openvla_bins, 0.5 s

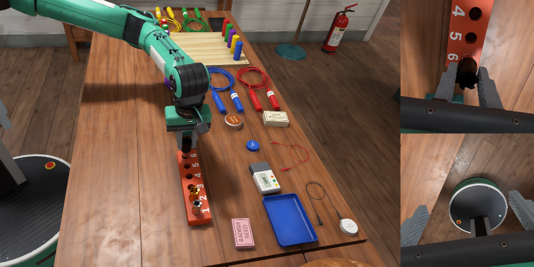R -349 9 403, -8 70 71, -67 49 -55, 110. L -38 27 767, -7 70 71, -98 8 -18, 27. Camera 658, 8 -70 -71

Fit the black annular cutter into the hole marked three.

128 128 128 128 128 128 255 140 164 82 128 128 128 0
